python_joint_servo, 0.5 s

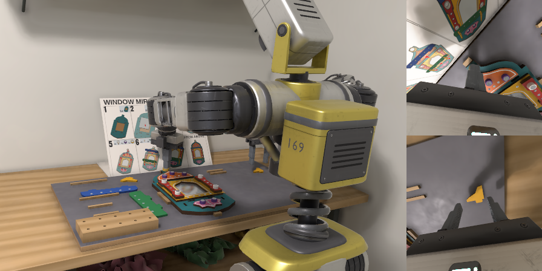R joints 95 47 -116 81 -83 68 32, 504 -297 62, 0 0 -100, 0 -100 0, 58. L joints 78 -2 -86 29 82 -78 151, 601 47 52, 3 -6 -100, -87 -50 0, 0. Torso joints 433. Base. Camera -610 630 509, 83 -50 -25, -50 -86 7
right.servo_j([1.652, 0.812, -2.026, 1.418, -1.445, 1.189, 0.564])
right.gripper.move(0.058)
left.servo_j([1.361, -0.038, -1.503, 0.502, 1.439, -1.363, 2.633])
left.gripper.move(0.000)
torso.move(0.433)
base.move(0.000, 0.000, 0.000)

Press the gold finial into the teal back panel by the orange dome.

right.servo_j([1.646, 0.803, -2.024, 1.399, -1.439, 1.190, 0.554])
left.servo_j([1.327, -0.129, -1.493, 0.316, 1.434, -1.320, 2.537])
base.move(0.000, 0.000, -0.001)
